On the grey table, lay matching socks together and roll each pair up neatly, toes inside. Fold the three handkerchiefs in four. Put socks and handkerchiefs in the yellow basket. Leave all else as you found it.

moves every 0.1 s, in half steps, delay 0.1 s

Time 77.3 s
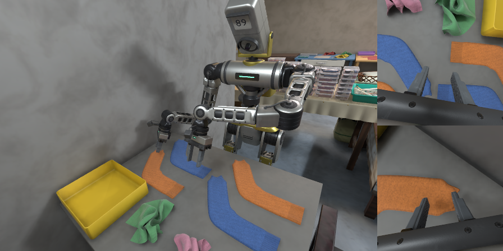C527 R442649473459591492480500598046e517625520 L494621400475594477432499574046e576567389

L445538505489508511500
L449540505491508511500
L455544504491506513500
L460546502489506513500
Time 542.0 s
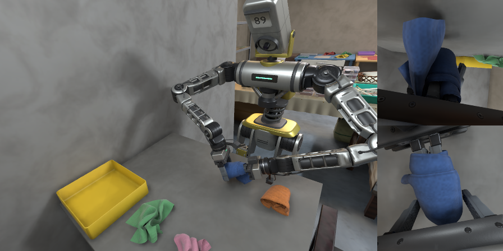C527 R535645407528593478462490408086e484568477 L536638406412534533461487409004e647591368

R500500498500500500496
hold
R500500500500500500496
hold
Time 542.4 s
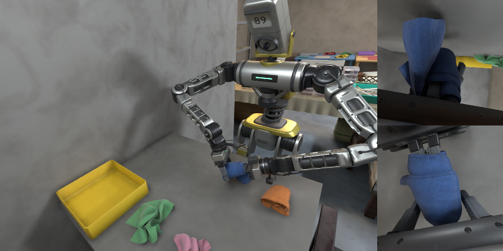C527 R535645407528593478462490408078e485568477 L536638406412534533461487409004e647591368

R500500500500500500496
hold
R500500500500500500496
hold
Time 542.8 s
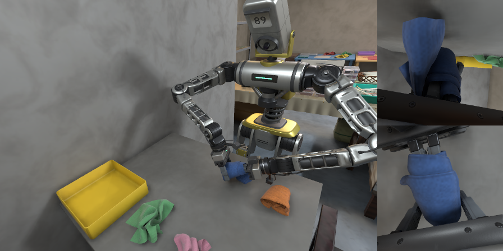C527 R535646407529593478462490408070e485568477 L536638407412534533461487409004e647591368

R500500500500500500496
hold
R500500500500500500496
hold
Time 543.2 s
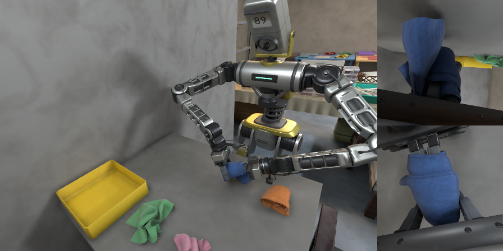C527 R535646407529593478462490408062e485568477 L536638407412534533461487409004e647591368

R500500500500500500496
hold
R500500500500500500496
hold
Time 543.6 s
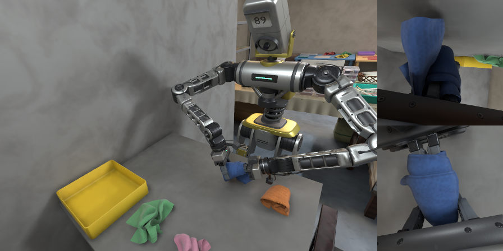C527 R535646407529593478462490408054e485568477 L536638407412534533461487409004e647591368

R500500500500500500496
hold
R500500500500500500496
hold
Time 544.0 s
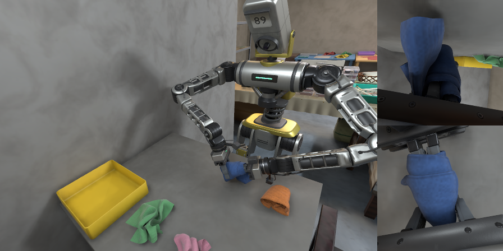C527 R535646407529593478462490408046e485568477 L536638407412534533461487409004e647591368

R502500500500500500496
hold
R502500502500500500496
hold
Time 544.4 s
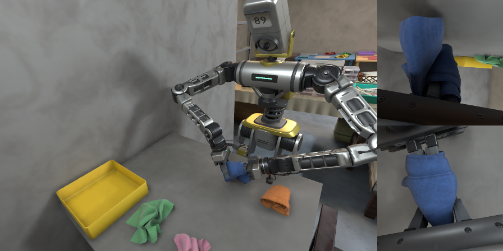C527 R535645406528593478462490408040e485568476 L536638407412534533461487409004e647591368

R500500502500498500496
hold
R502500500502500500496
hold
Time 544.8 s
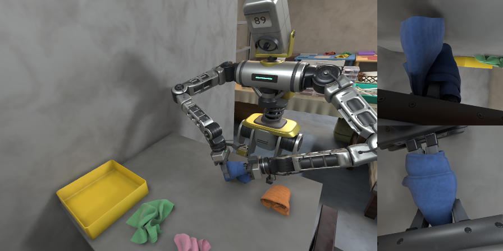C527 R534645407528593478462490408036e485568477 L536638407412534533460487409004e647591368

R504500500500500498496
hold
R504498502500500500496
hold
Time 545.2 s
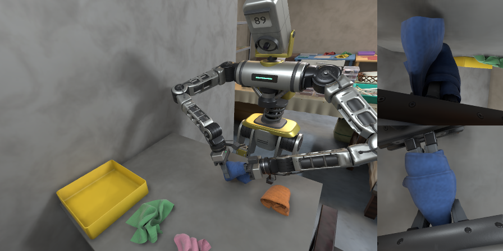C527 R534646406528593478462490408033e485568477 L536638407412535533460487409004e648591368

R504500500500500500496
R504500500
R506498501500498498496
hold
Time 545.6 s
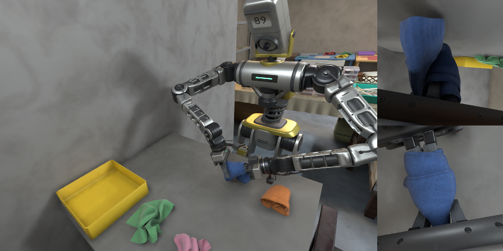C527 R534646407528594478462490408030e485568477 L536638407412535534460487409004e648591368

R506498501500500498496
hold
R506498501500500498496
hold
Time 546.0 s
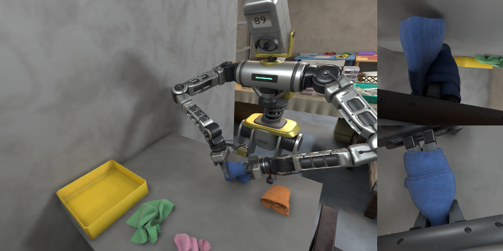C527 R534646407528593478462490408027e485568477 L536638407412535534460487409004e648591368

R508498501500500500496
hold
R508498501500498498496
hold
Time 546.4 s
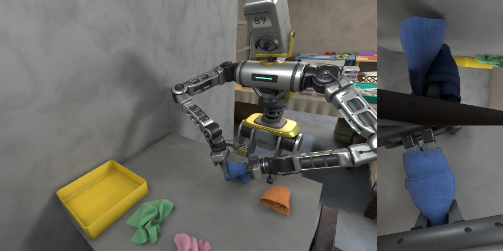C527 R534646407527594478461490408025e485568477 L536638407412535534460487409004e648591368

hold
R508498501500500498496
L494500495494502503510
L494500495483506506506
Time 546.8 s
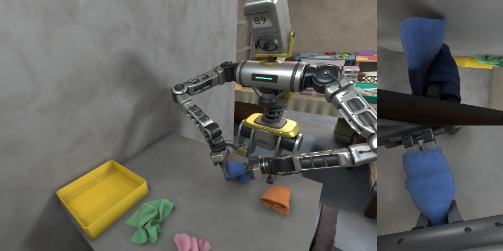C527 R534646407528594478462490408022e485568477 L536638407412535534460487409004e648591368

R510498501500498498496 L494502495473508509500
R510498503500498500496 L492502495469508513500
R510498503500498498496 L494500495471510513500
R512498503500498498500 L499498494475508512500
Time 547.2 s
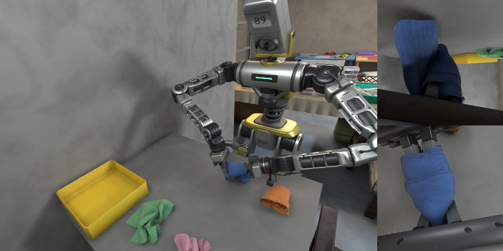C527 R533646406528594478462490408020e485568477 L536638407413535534456474414008e648591368

R510500501500498498496 L503496492477508510500
L505496492477508508500
R508500503502498498496 L505496492477506510500
L507494493477506510500e517510512
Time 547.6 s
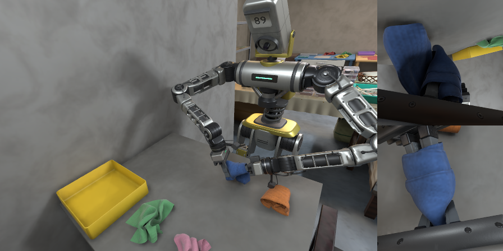C527 R534645406528593478462490408016e485568477 L538638406413535534453455424008e650592369

R504500502500500500496e500494496 L509494493483506508500e523512516
R502502502500500500500 L513494491e521506512
R500502502502500500496 L515492491496500502500e521500508
L517492492e522498506
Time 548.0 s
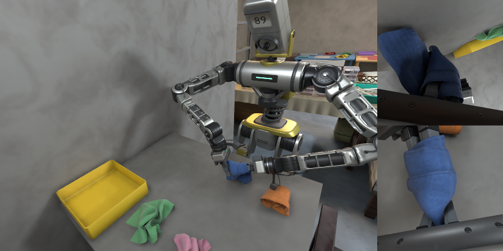C527 R535645406528593478462490408013e485567476 L540637405412534534452444432009e654593372

L515494493e518498506
L508496497e510498503
R498502502500500500497 Le504500502
hold
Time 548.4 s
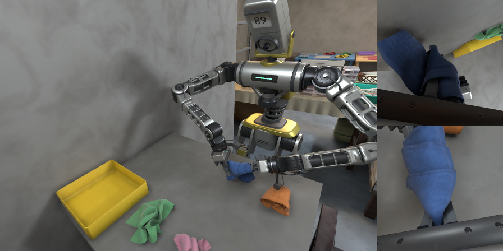C527 R535645406528593478462490408011e485567476 L542636404412535533452444433009e657593373

R498500502500500500497
hold
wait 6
L494502501
L487506505
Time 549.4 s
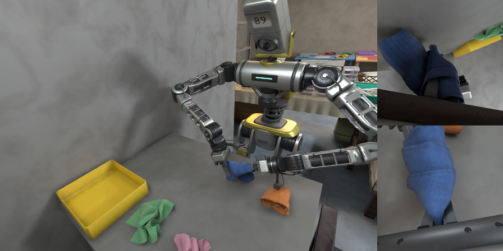C527 R535645407529593478462490408010e485567476 L542636404412535533452444433009e658593373

L483506504
L483506506502500500500e479500492
L487506507508498497500e479496490
L489506505515494493500
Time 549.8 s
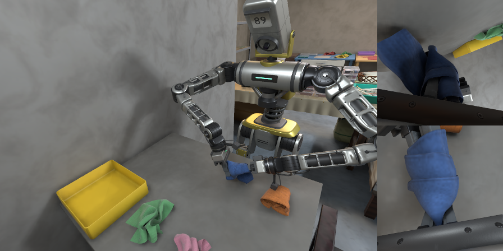C527 R534646407528593478462490408010e485567476 L539637405412534533453444432009e654594372

L492504503
L496502502504498498500
hold
hold
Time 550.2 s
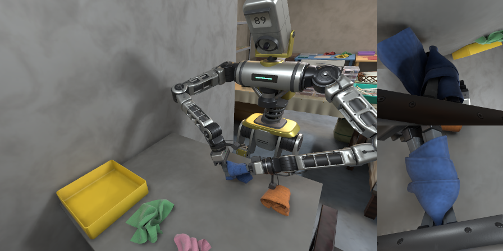C527 R534646407528594479462490408010e485567476 L538638405412535533453450427009e651592370

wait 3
R504498498498498500520 L491502505510496497500
L487504507521492492500
L485506507525492490500
L487506505525490490500
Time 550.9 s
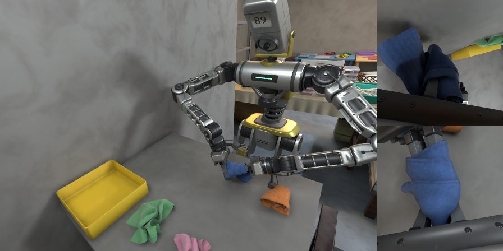C527 R534646407528593478462490408030e485567476 L537638406412534533454457422009e649591369

L487506507527490491500
R506496497500500498500 L485506507525492490500
L487506507515496493500
hold
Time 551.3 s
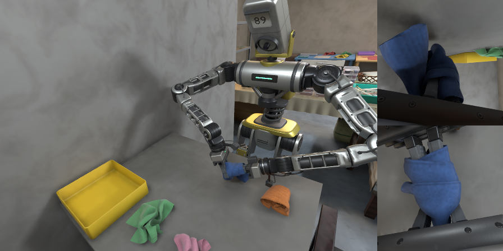C527 R533646407528594479462491408030e484567477 L535639406412534533457475413009e647592368

hold
L493504505502500500500
hold
hold
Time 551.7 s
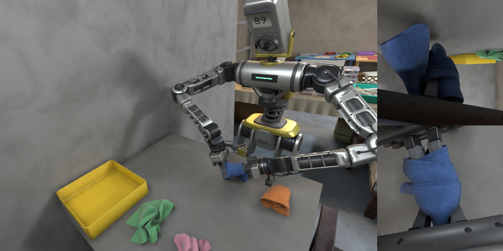C527 R533646407528594480461491408030e484567477 L535639406412534533458476412009e646591368

hold
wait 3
L498502504
L502500502
L504500500
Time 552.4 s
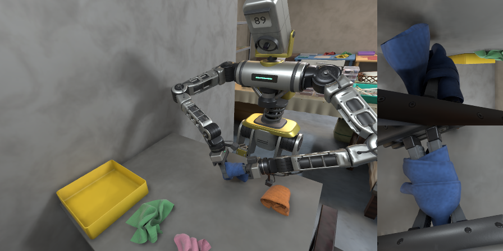C527 R533646407528594479461491408030e484567477 L535639406412534533458477412009e647592368

L504498500
R508496497
L500500502
hold
hold
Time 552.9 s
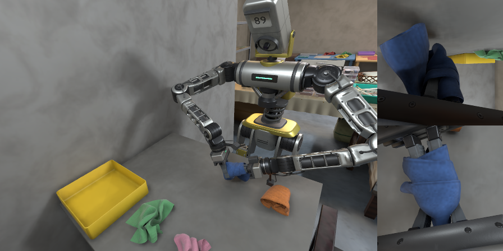C527 R534646407528594479462491408030e485567476 L536638406412534533458477412009e648592369

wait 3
L498502502500500500515
hold
hold
R506498499498500500497
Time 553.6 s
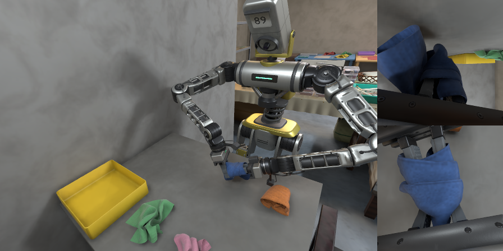C527 R534646407528594479462491408031e485567476 L536638406412534533458477412020e648592369

R506498499498500500496
hold
hold
hold
